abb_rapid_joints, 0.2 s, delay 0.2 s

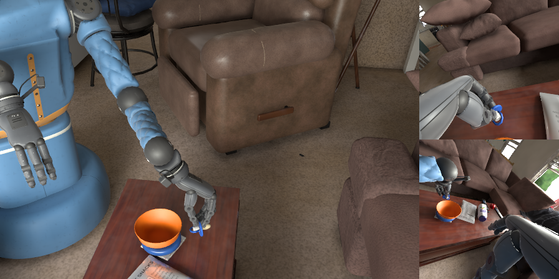R joints 108 26 -83 123 -133 100 -89, 595 -51 265, 0 0 -100, 100 0 0, 96, tips 17 -13 122, 29 106 123, 6 107 125, -18 107 121. L joints 72 6 -24 59 -10 -81 88, 827 250 85, 21 -19 -96, -41 -91 9, 0, tips 17 -36 123, 24 -53 124, 6 -52 125, -13 -48 121. Torso joints 16. Camera 1424 -167 843, -66 49 -57, 59 80 1
T_ROB_R: MoveAbsJ [108.4,26.0,-82.9,123.5,-132.6,99.6,-88.9], vmax, fine, tool0;
T_ROB_R: g_MoveTo 96.0;
T_ROB_R: Set_thumb [16.8,-12.7,121.9];
T_ROB_R: Set_index [29.1,106.0,123.5];
T_ROB_R: Set_middle [5.6,107.0,124.6];
T_ROB_R: Set_ring [-18.0,106.8,121.1];
T_ROB_L: MoveAbsJ [71.8,6.3,-23.6,58.9,-9.5,-80.8,88.1], vmax, fine, tool0;
T_ROB_L: g_MoveTo 0.3;
T_ROB_L: Set_thumb [16.8,-35.9,123.2];
T_ROB_L: Set_index [24.1,-53.4,124.4];
T_ROB_L: Set_middle [5.6,-52.0,125.1];
T_ROB_L: Set_ring [-12.6,-47.9,120.7];
Set_torso [15.7];

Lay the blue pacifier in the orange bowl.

T_ROB_L: MoveAbsJ [66.7,6.8,-29.9,77.3,-9.5,-90.3,84.3], vmax, fine, tool0;
T_ROB_L: g_MoveTo 0.0;
T_ROB_L: Set_thumb [17.8,-47.9,119.3];
T_ROB_L: Set_index [23.1,-46.4,121.4];
T_ROB_L: Set_middle [5.6,-46.8,121.9];
T_ROB_L: Set_ring [-13.0,-48.4,120.6];
